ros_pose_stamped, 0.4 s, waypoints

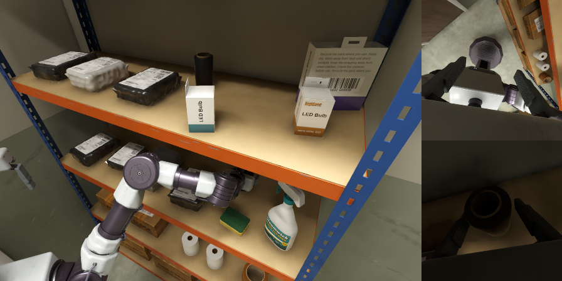R 270 -801 1014, 60 -58 -56, -70 -72 -1, 91. L 309 -20 1168, 0 0 -100, 0 -100 0, 104. Camera -292 -492 1686, 76 -22 -62, -29 -96 -2
right_pose: {position: {x: 0.2701, y: -0.8008, z: 1.0135}, orientation: {x: 0.817, y: -0.333, z: 0.438, w: 0.175}}
right_gripper: {position: 0.0909}
left_pose: {position: {x: 0.3089, y: -0.0201, z: 1.1682}, orientation: {x: -1.000, y: 0.000, z: 0.001, w: 0.001}}
left_gripper: {position: 0.1040}

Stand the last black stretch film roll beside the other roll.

right_pose: {position: {x: 0.2055, y: -0.7246, z: 1.0223}, orientation: {x: 0.821, y: -0.376, z: 0.372, w: 0.214}}
left_pose: {position: {x: 0.3088, y: -0.0189, z: 1.1683}, orientation: {x: -1.000, y: 0.000, z: 0.001, w: 0.000}}
